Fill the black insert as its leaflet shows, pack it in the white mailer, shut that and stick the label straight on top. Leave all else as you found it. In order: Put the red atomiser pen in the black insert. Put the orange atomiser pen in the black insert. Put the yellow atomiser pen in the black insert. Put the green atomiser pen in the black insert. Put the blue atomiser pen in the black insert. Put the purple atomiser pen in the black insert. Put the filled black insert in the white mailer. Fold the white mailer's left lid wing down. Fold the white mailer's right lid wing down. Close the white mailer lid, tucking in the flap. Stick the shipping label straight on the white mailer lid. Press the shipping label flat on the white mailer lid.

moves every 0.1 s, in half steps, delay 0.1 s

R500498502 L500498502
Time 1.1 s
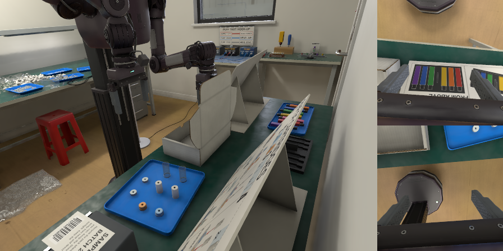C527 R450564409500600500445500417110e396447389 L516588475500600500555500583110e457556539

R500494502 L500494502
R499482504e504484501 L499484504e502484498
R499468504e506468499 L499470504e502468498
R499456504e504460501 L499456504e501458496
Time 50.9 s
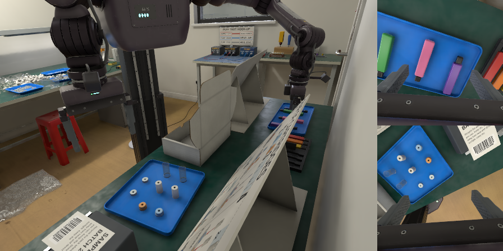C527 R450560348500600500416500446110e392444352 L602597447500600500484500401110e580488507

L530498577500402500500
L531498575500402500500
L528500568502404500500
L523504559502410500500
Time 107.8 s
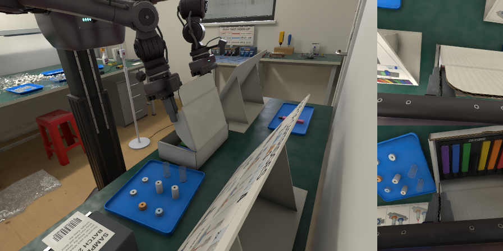C527 R485571390532592479557500582002e403483366 L516567432531593479446499416002e513475513

R472540517476500463500 L466534520474500463500
R475540516478500463500e483526495 L468536518474500465500e500532500
R479538514480500468500e500512502 L471534515477502469500e498526487
R484530511483500472500 L477526512482500474500e498516477
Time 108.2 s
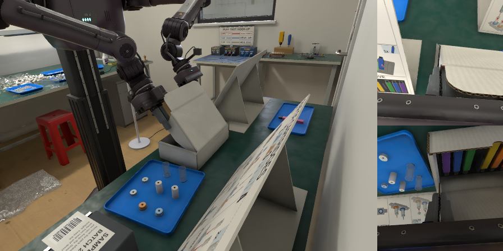C527 R480580393556574463556499583002e399488365 L509575436556574462446498416002e513482514

R489518506490500486500 L486514508490500486500e498504479
Le500496492
R496502501500500500500 L498498500500500500500
hold
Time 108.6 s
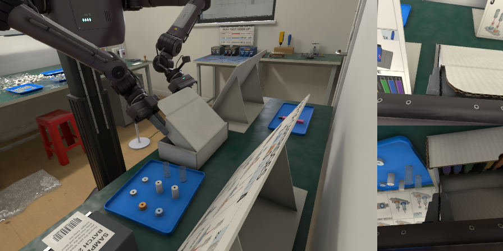C527 R479583394563565458556499583002e402487366 L507577438563566458446498416002e512483511

hold
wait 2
L498496500
hold
L498496500
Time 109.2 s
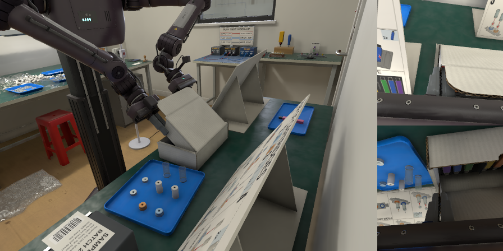C527 R479583394563565458556498583002e402487366 L507577437563566458446499416002e512483511

hold
hold
R496500501500498500522
hold
hold
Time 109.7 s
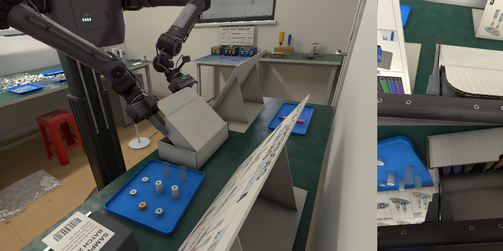C527 R478583394564565459556498583002e402486366 L507577437563566458446499416002e512483511

hold
R498500502500500500500
hold
R498496502
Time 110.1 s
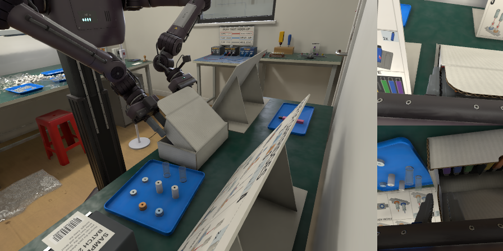C527 R478583394563565459556499583024e402487366 L507577437562566458446498416002e512483512

R486482510
R471470513500502500500
R457472492
R449480468502500500500
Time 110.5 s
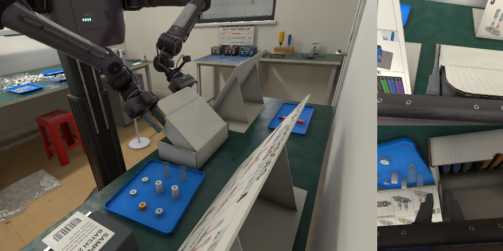C527 R473578395563566458556499583024e397485363 L507577437563566458446498416002e512483512

R459484460518498501500e430450471
R471486468540498502500e387474464
R486488489565496500500e357510473
R496488509586494500500e359538490
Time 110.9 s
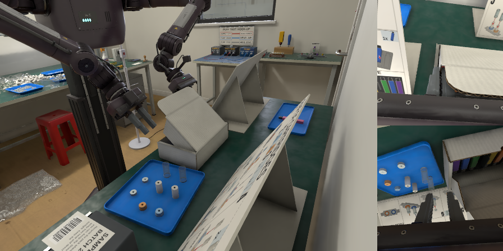C527 R466576389563575480555475579024e374480357 L507577437563566458446498416002e512484512

R499488514591494501500e398536501
R503484515593492501500
R509480518595492502500
R510474520599492504500
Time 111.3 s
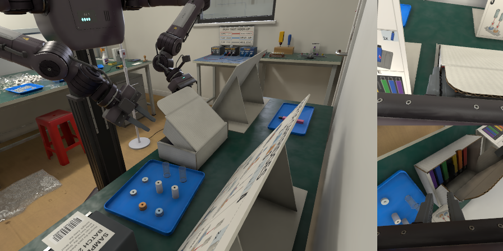C527 R467572392562569537552428546024e359486357 L507577437563566459446499416002e512483512

R508470520599492504500
R507468518599494502500
R507470516595494502500
R508472514589494503500
